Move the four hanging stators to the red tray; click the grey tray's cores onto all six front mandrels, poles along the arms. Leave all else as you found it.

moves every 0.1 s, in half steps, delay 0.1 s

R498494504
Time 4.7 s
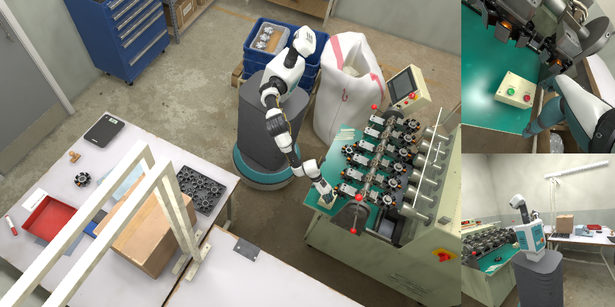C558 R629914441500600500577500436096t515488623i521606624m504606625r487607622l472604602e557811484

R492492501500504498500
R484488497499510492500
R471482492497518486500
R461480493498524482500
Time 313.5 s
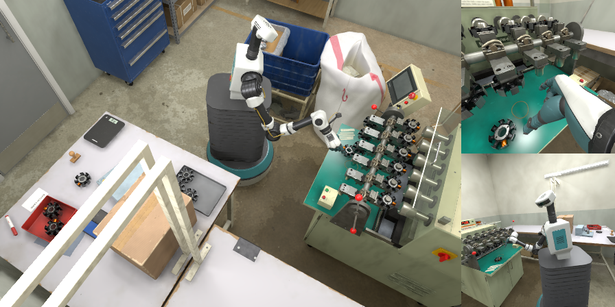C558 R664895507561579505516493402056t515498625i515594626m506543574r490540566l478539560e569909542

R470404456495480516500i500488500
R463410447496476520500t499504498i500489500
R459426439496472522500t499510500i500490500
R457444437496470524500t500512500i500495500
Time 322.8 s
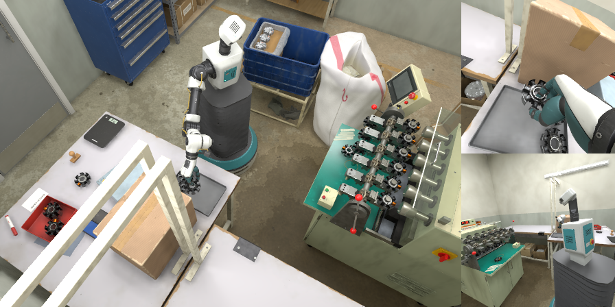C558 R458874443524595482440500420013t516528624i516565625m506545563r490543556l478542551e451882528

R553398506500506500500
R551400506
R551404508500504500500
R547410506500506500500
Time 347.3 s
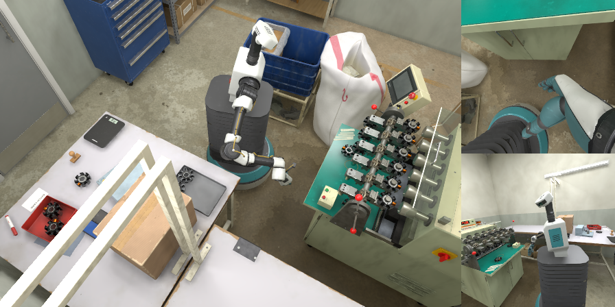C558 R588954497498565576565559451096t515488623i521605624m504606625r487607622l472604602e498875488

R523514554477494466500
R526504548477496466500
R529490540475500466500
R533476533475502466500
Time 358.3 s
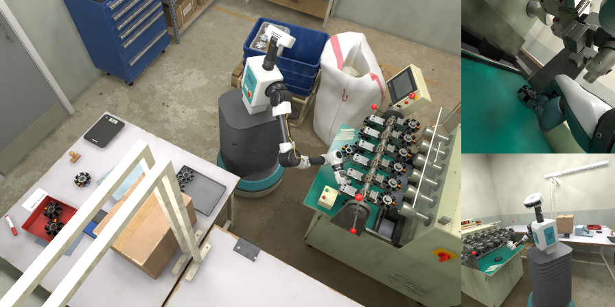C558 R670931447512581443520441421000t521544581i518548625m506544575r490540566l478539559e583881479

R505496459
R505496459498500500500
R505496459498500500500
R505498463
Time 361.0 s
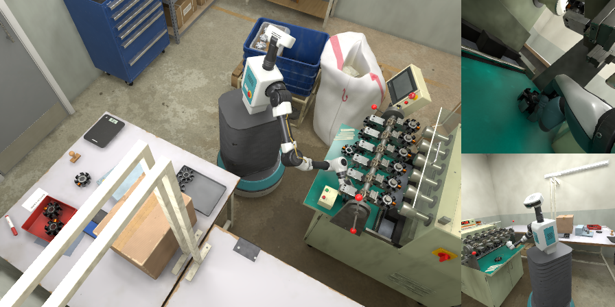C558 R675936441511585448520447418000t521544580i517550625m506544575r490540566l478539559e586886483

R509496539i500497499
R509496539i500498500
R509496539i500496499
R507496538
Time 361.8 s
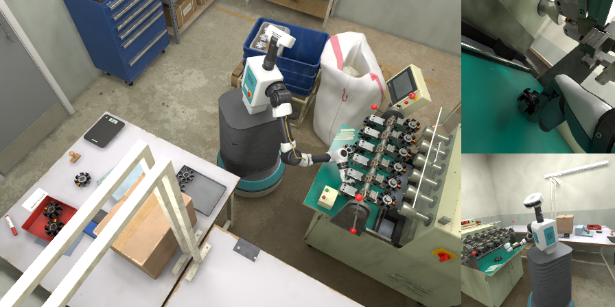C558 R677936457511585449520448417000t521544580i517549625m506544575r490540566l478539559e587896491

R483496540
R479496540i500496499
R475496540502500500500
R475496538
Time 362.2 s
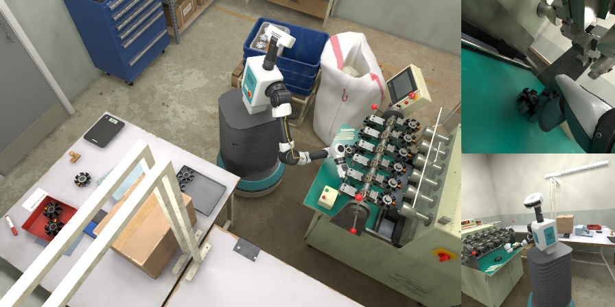C558 R674936464511586450520449417000t521544580i517547624m506544575r490540566l478539559e584899493

R475498538
R477498538
R477496538
R475496536502500500500
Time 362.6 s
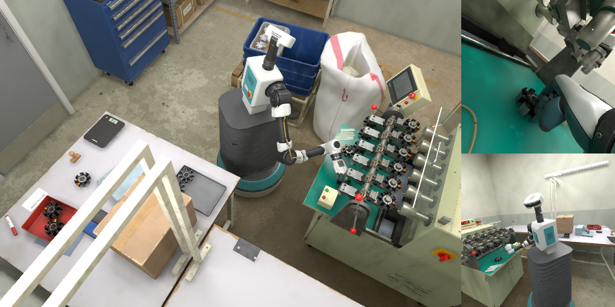C558 R669936472511586450520449416000t521544580i517547624m506544575r490540566l478539559e581902495

R477496534
R477496534
R477496534
R477498534502500500500
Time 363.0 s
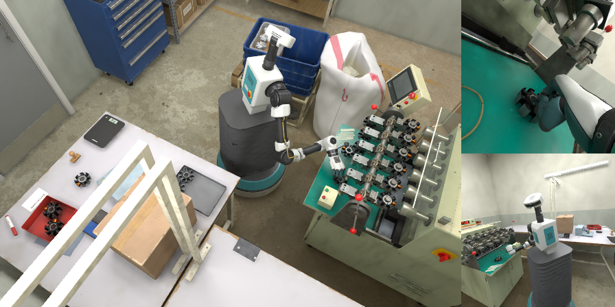C558 R665936478511586451520450416000t521544580i517547624m506544575r490540566l478539559e578904498

R477498532
R477496534i500499500
R475496532
R477496532502502500500i500499500
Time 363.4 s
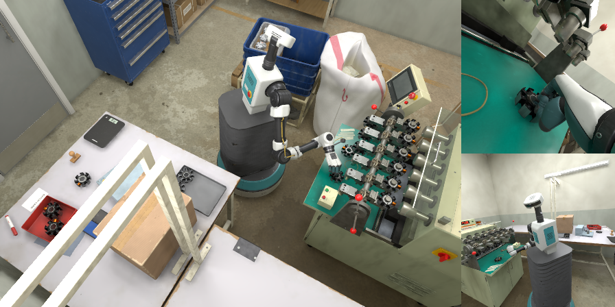C558 R660935485511587452520450416000t521544580i517547624m506544575r490540566l478539559e574908502

R480498528
R487496517
Ri500499500
R498496502
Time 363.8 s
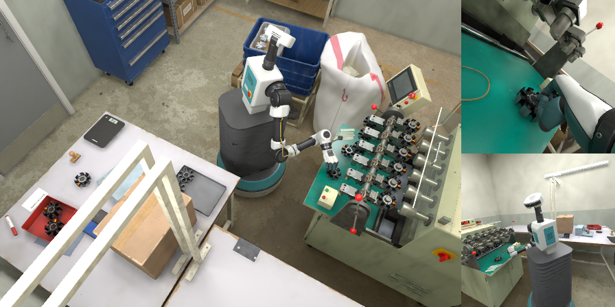C558 R658936488511587452519451415000t521544581i517547624m506544575r490540566l478539559e572910505

hold
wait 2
R500488498
R502478496500498500500
R504466496i500501500
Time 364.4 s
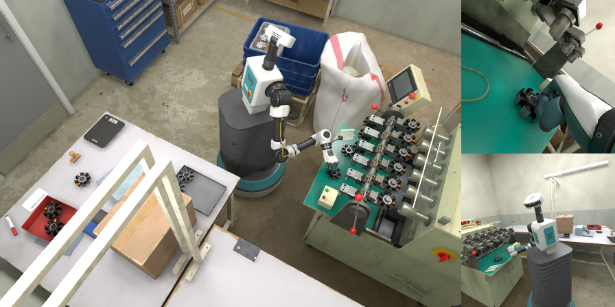C558 R658934488511587452520451415000t521544581i517546624m506544575r490540566l478539559e573909503

R502464498
R500462500
R498468502i500502501
R498478502i500502501
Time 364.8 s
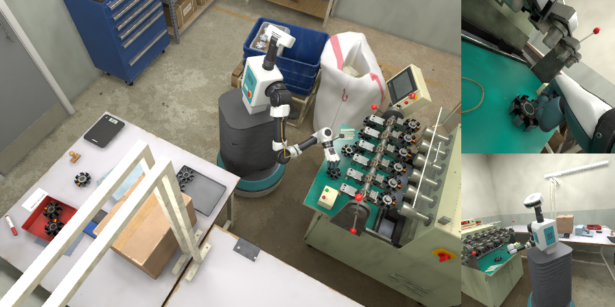C558 R658927487511587453520451415000t521543581i518545624m506544575r490540566l478539559e575905499

hold
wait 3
R500498502
R502498502 B500500499
R504496506 B499501498
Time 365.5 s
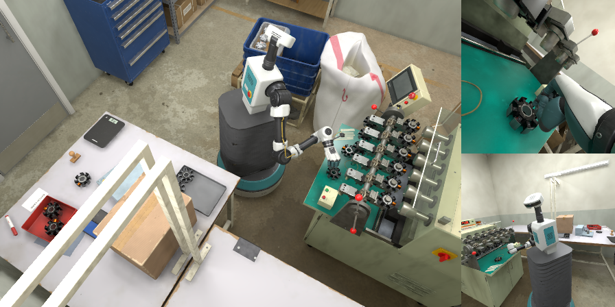C558 R658927487511587453520451415000t521544581i518547624m506544575r490540566l478539559e575905499

R507496507500498500500 B499501496
R509496509 B499501495
R513496511500496500500 B499501493
R519498512 B498502491
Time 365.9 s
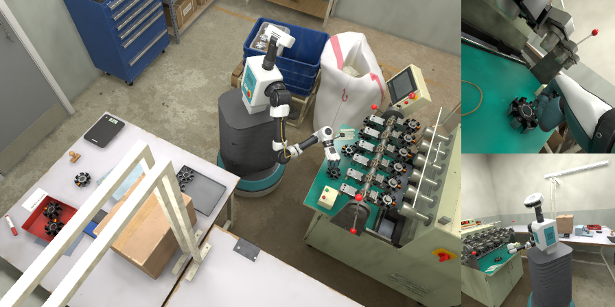C558 R659927487511587453520451415000t521544581i518547624m506544575r490540566l478539559e575907501

R521498516500496500500 B497503489
R522496518500494500500 B497503488
R524494522 B497503487
R528496522500494498500 B497503486
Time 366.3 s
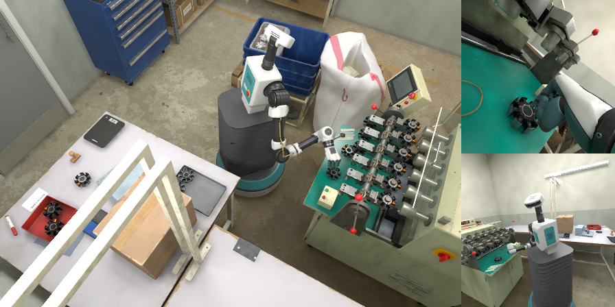C558 R659926487511587453520452415000t521544581i518547624m506544575r490540566l478539559e573911507

R532498523500494498500 B496504484
R534498525500492500500 B496504482
R537496529500492500500 B495504481
R539496529500490500500 B495504480
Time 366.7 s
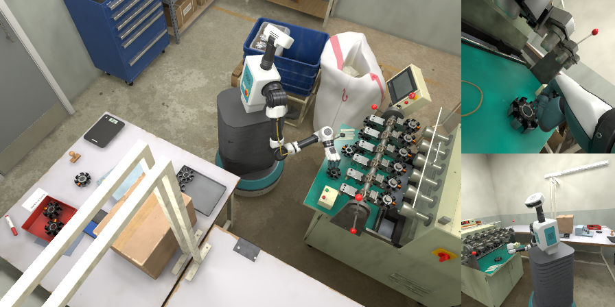C558 R659927487511588453520452415000t521544581i518547624m506544575r490540566l478539559e572914514

R541496529500490498500 B495505480
R541496531500490500500 B495505479
R543496535500490500500 B495505478
R545496534500490500500 B495505476
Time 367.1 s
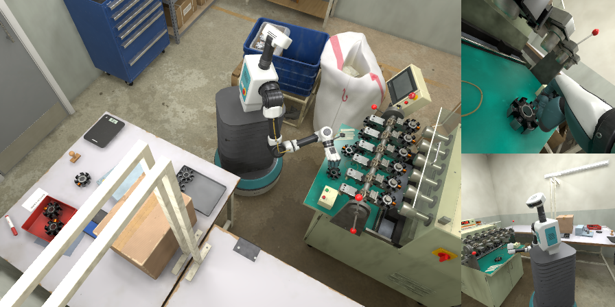C558 R659927488511588453520452415000t521544581i518547624m506544575r490540566l478539559e571917522

R547498534500490498500 B495506476
R549496536500490498500 B494506475
R549496538500490498500 B494506475
R549496538500490500500 B494506474
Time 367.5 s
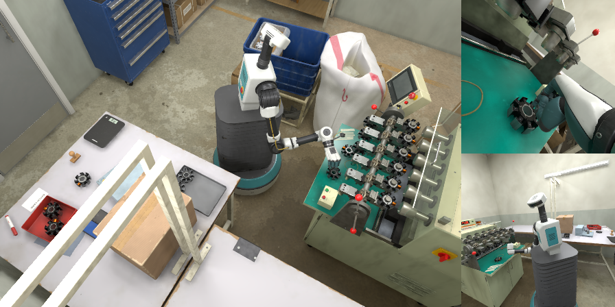C558 R659927487511587453520451415000t521544581i518547624m506544575r490540566l478539559e571918530

R549498538500488500500 B494506474
R551496538500488500500 B494506474
R551496538500488498500 B494506474
R552496540500490498500 B494506474
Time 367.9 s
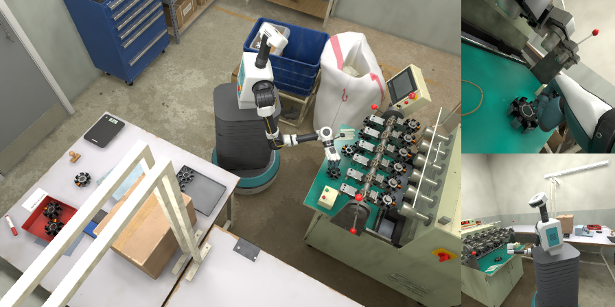C558 R659927487511587453520452415000t521544581i518547624m506544575r490540566l478539559e571918537

R549496538500490500500 B494506474
R549496538500488500500 B494506475
R549496536500488500500 B494506475
R549496536500490498500 B494505475
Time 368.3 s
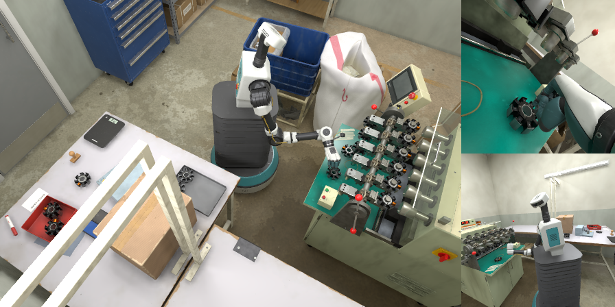C558 R659927488511587453520452415000t521544581i518547624m506544575r490540566l478539559e571917543

R547494536500490498500 B495505476
R547496536500490498500 B495505476
R543496535500490500500 B495505477
R543496533500490500500 B495505478
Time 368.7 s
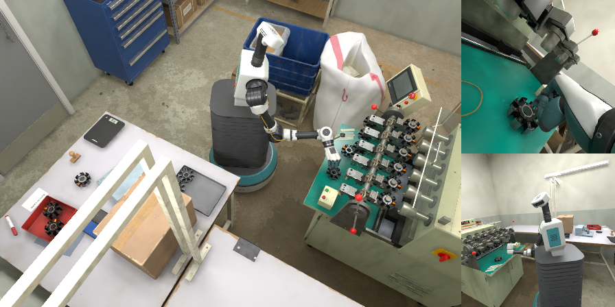C558 R659927487511587453520451415000t521544581i518547624m506544575r490540566l478539559e572915548

R541496531500490500500 B495505479
R539498529500492500500 B495505480
R536496527500492498500 B495505481
R534496525500492498500 B496504483
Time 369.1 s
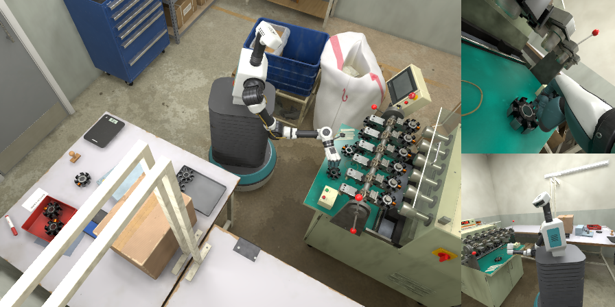C558 R659927487511587453520451415000t521544581i518547624m506544575r490540566l478539559e572912551

R532496525500492500500 B497504484
R530496524500494500500 B497503485
R526496520500494500500 B497503486
R522496520 B497503488
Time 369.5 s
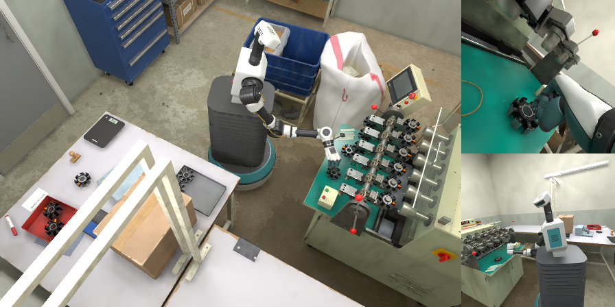C558 R659927487511587453520451415000t521544581i518547624m506544575r490540566l478539559e572910553

R517496517500496500500 B497502490
R517496515500496500500 B498502491
R515496511500496500500 B498502492
R511496509 B499502494
